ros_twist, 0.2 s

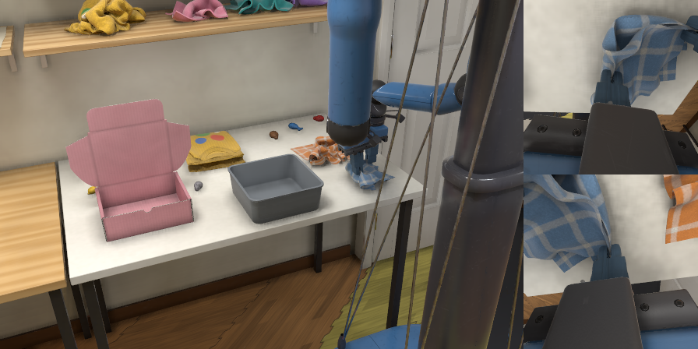R 442 -93 817, 0 0 -100, 100 2 0, 3. L 370 0 832, 0 -14 -99, 0 -99 14, 2. Base. Camera -831 763 1584, 82 -31 -48, -37 -93 -3

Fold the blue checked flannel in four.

right_twist: {linear: {x: 0.003, y: -0.049, z: -0.032}, angular: {x: 0.00, y: 0.00, z: -0.02}}
right_gripper: {position: 0.006}
left_twist: {linear: {x: 0.008, y: -0.045, z: -0.045}, angular: {x: 0.00, y: 0.00, z: 0.00}}
left_gripper: {position: 0.000}
cmd_vel: {linear: {x: 0.000, y: 0.000}, angular: {z: 0.00}}
